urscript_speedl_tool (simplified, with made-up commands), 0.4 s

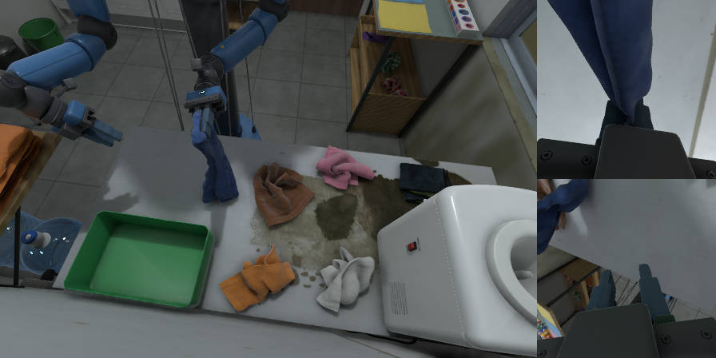R -424 574 418, 55 84 6, -83 55 -9, 30. L -150 486 375, 2 0 -100, 96 -27 2, 9. Base. Camera 1540, 2 89 46, 100 -2 0

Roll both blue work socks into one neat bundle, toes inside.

right: speedl(in_tool([0.000, 0.000, 0.000, 0.00, 0.00, 0.00]), a=5)
right: rq_move(173)
left: speedl(in_tool([0.032, -0.104, -0.010, -0.01, 0.01, 0.12]), a=5)
left: rq_move(239)
set_base([0.000, 0.000, 0.000])
